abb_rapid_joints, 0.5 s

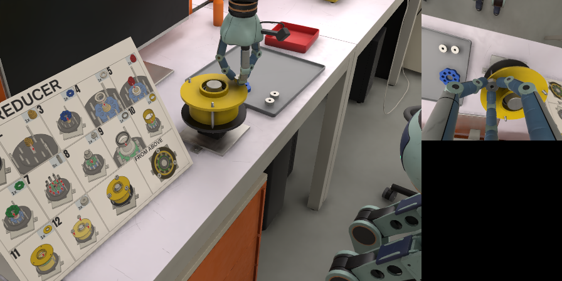R joints -15 23 111 -4 37 -54, 423 120 142, 0 0 -100, 31 95 0, 18, tips 0 -17 146, 15 10 146, -15 8 146. Torso joints 253. Base. Camera -3 917 657, 42 -67 -61, -85 -53 0
MoveAbsJ [-15.1,23.0,111.1,-3.6,37.1,-53.8], vmax, fine, tool0;
g_MoveTo 18.3;
Set_thumb [0.0,-17.1,146.1];
Set_index [14.6,9.6,146.4];
Set_middle [-15.0,7.7,146.0];
Set_torso [253.3];
Set_base [0.0,0.0,0.0];

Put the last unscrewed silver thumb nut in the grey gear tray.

MoveAbsJ [-15.1,22.8,111.0,-3.6,37.5,-117.9], vmax, fine, tool0;
g_MoveTo 3.5;
Set_thumb [0.0,-4.7,140.3];
Set_index [-0.4,-3.4,136.5];
Set_middle [2.1,2.8,137.0];
Set_base [-0.1,0.0,0.0];
